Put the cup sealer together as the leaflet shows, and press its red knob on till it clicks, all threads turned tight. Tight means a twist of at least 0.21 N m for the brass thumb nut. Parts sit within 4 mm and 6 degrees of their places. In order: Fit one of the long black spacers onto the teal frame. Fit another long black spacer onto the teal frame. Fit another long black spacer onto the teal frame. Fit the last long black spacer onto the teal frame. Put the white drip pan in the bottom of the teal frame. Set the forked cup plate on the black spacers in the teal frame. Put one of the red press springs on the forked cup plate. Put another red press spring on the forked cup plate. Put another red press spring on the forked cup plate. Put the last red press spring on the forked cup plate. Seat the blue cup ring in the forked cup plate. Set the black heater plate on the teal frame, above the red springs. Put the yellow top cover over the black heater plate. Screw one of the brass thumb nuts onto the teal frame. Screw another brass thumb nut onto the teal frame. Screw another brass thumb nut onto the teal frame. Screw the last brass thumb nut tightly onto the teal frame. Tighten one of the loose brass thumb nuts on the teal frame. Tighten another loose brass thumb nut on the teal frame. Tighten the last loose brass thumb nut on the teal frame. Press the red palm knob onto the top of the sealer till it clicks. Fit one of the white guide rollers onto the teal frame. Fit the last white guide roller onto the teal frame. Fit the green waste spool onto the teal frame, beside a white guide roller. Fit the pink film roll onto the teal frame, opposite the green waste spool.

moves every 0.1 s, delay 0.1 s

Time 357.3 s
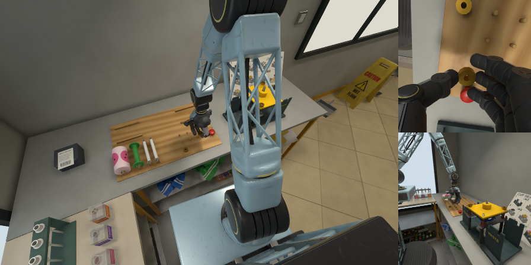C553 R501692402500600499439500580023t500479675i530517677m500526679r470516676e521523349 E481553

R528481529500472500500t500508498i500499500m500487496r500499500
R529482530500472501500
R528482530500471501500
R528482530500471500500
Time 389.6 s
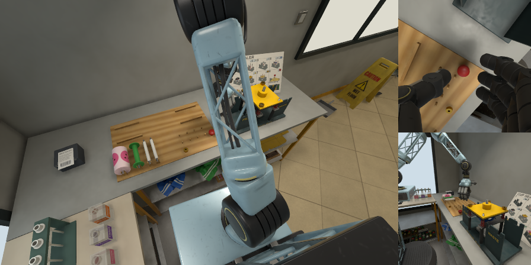C553 R523674425500600500585500447042t500466676i530532678m500531678r470532678e501524345 E481553

R469513473500471500500
R469514473499471500500
R470514472499472500500
R469514472499472501500
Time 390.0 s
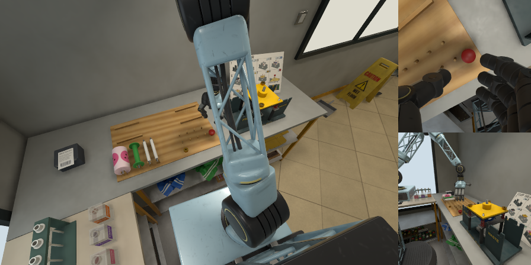C553 R510679414501600500599499486042t500466676i530532678m500531678r470532678e501521340 E481553

R469514472500471501500
R470514473500471501500
R470513472500472500500
R469513472499472500500
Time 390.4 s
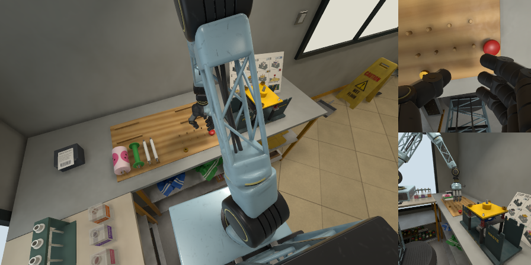C553 R498685402500600500596500527042t500466676i530532678m500531678r470532678e500520338 E481553

R469514473499471500500
R470514473499471501500
R470513473500472501500
R471513473500473501500
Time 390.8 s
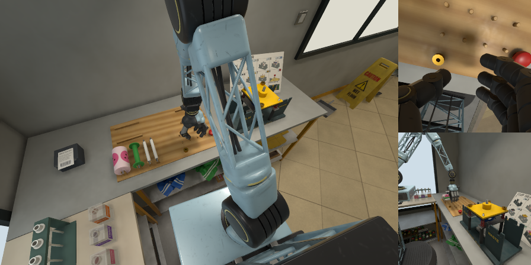C553 R485691391500600500577500563042t500466676i530532678m500531678r470532678e497521337 E481553

R475516477500477501500
R480519482499482500500
R488523490499489500500
R494525495500495501500
